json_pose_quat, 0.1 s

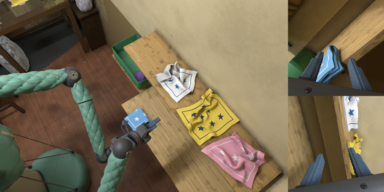R 802 -313 1122, 94 14 -31, 31 4 95, 50. L 699 -227 816, 100 0 0, 1 -55 -84, 50. Base. Camera 595 -554 2079, 23 37 -90, 83 -55 -2
{"right": {"position": [0.802, -0.313, 1.122], "rotation": [0.383, 0.530, 0.612, 0.444], "gripper": 0.050}, "left": {"position": [0.699, -0.227, 0.816], "rotation": [0.339, -0.621, 0.334, -0.623], "gripper": 0.050}, "base": [0.000, 0.000, 0.000]}

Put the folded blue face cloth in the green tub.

{"right": {"position": [0.802, -0.312, 1.123]}, "left": {"position": [0.694, -0.217, 0.812], "rotation": [0.238, -0.667, 0.235, -0.665], "gripper": 0.053}}
